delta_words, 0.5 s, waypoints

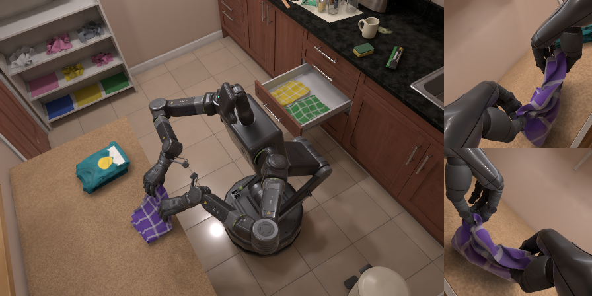R -446 1293 743, -24 92 -30, -57 -39 -72, 1, tips 17 42 122, 20 59 125, 4 58 125, -13 54 122, -27 55 110. L -378 1287 639, -33 94 -2, 94 33 7, 0, tips 17 -44 122, 21 -59 126, 4 -55 124, -12 -52 122, -28 -53 109. Base. Camera 2229, -9 80 60, 99 11 0

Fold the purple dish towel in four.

R left 30 up 57 near 16 tipaway 4 ccw 1 tipright 3 close 1t500512495i500489496m500496498r500500500l500500500 L left 34 up 57 near 20 tipright 2t501486494i499512496m500504498
